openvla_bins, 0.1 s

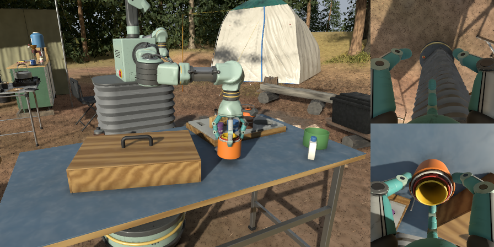R 166 55 974, 2 95 32, -93 14 -35, 81, tips 0 -49 146, 42 24 146, -42 24 146. L -161 -392 1881, 2 95 32, 99 -5 10, 85, tips 0 51 147, 44 -26 146, -44 -25 147. Base. Camera 462, -2 -95 -32

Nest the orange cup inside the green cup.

128 118 124 128 128 128 119 128 128 128 128 128 128 128 128 128 128 128 128 128 128 128 154 128 128 128 128 128 128 128 128 128 128 128 128
